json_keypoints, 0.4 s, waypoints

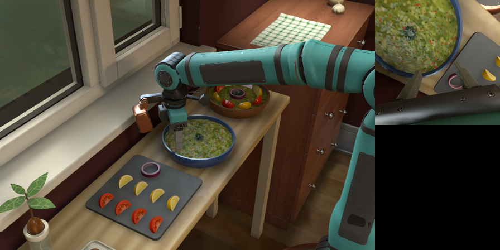R 586 95 88, 0 -1 -100, -84 55 -1, 71. Camera -127 819 885, 54 -59 -60, -73 -68 0
{"arm": {"points": [586.1, 96.1, 207.6, 624.3, 70.3, 87.9, 548.2, 120.0, 87.4]}}

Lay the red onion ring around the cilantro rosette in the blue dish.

{"arm": {"points": [595.5, 185.6, 179.4, 640.3, 181.5, 59.2, 549.9, 189.9, 59.5]}}
